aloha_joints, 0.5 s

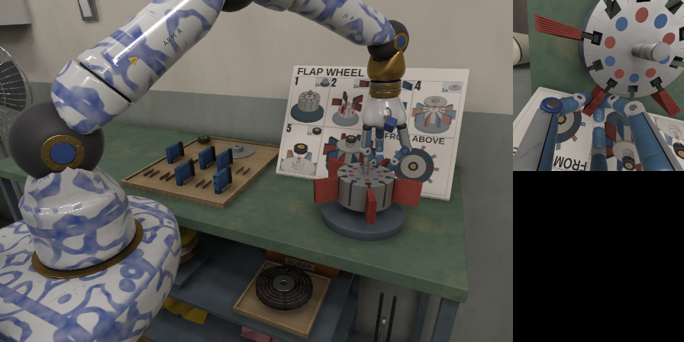R joints 31 48 -12 69 7 61 -117, 522 -365 94, 0 -6 -100, 25 97 -5, 10, tips 0 -20 147, 7 5 146, -8 5 145. Torso joints 501. Base. Camera -208 -443 411, 80 42 -43, 45 -89 -5
[0.539, 0.845, -0.201, 1.206, 0.124, 1.066, -2.046, 0.07, 0.000, -0.020, 0.147, 0.007, 0.005, 0.146, -0.008, 0.005, 0.145, 0.501, 0.000, 0.000, 0.000]

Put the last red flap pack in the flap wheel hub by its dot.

[0.538, 0.844, -0.201, 1.207, 0.124, 1.065, -2.046, 0.11, 0.000, -0.021, 0.147, 0.010, 0.006, 0.146, -0.012, 0.006, 0.145, 0.501, 0.000, 0.000, 0.000]
